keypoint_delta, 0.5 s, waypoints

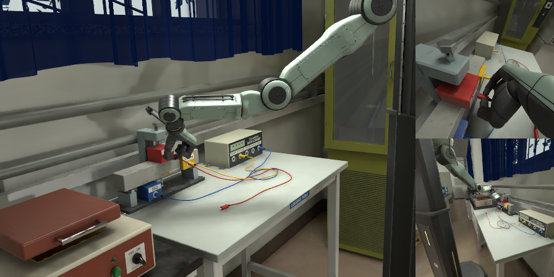R -150 392 1423, -36 91 20, 65 10 75, 1, tips 23 40 129, 25 67 131, 8 54 76, -14 52 68. Base. Camera 1387, -1 22 98, 100 6 0

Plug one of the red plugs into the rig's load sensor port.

R496500505500499503494499497t502508497i501493496m500499501r500500500 B500500500
